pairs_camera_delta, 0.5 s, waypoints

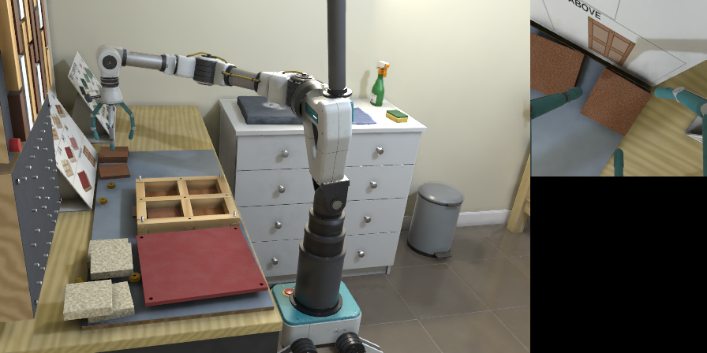R -545 -129 1837, -7 90 43, -21 -44 87, 120, tips 0 -66 200, 57 34 199, -58 33 199. Base. Camera 784, 7 -90 -43

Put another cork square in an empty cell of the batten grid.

position x=-2 y=+35 z=+16 grip=-1 thumb thumb_x=+0 thumb_y=+0 thumb_z=+0 index index_x=+0 index_y=+0 index_z=+0 middle middle_x=+0 middle_y=+0 middle_z=+0 | base forward=+0 left=+0 turn_left=+0.0
